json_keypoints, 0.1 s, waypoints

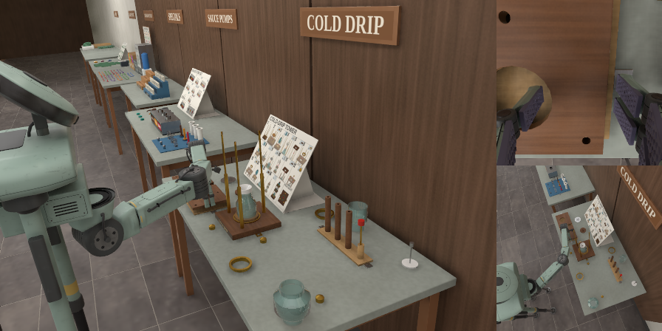R 684 496 40, 7 0 -100, -1 -100 0, 75. Base. Camera 251 -1097 854, 35 86 -38, 91 -40 -7
{"arm": {"points": [676.3, 496.7, 159.7, 684.7, 543.8, 39.9, 683.6, 449.0, 40.1]}, "base": [0.0, 0.0, 0.000]}

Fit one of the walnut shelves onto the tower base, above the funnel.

{"arm": {"points": [676.3, 497.2, 151.6, 685.1, 544.3, 31.8, 684.1, 449.5, 32.0]}, "base": [0.0, 0.2, 0.000]}
